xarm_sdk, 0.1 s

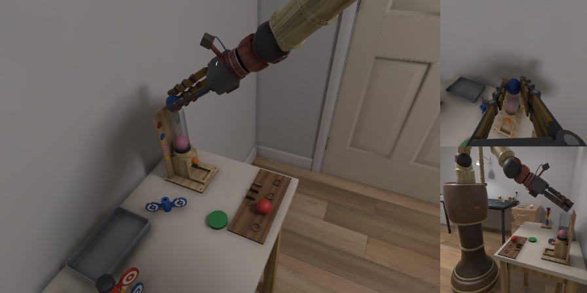R 879 115 274, 61 57 -54, 73 -68 10, 33. Camera 287 390 667, 63 -42 -66, -60 -80 -7
arm.set_servo_cartesian([878.7, 115.2, 274.4, 169.8, -56.6, 55.3])
arm.set_gripper_position(214)

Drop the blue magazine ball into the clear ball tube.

arm.set_servo_cartesian([880.1, 116.0, 269.4, 169.6, -56.7, 55.5])
arm.set_gripper_position(197)
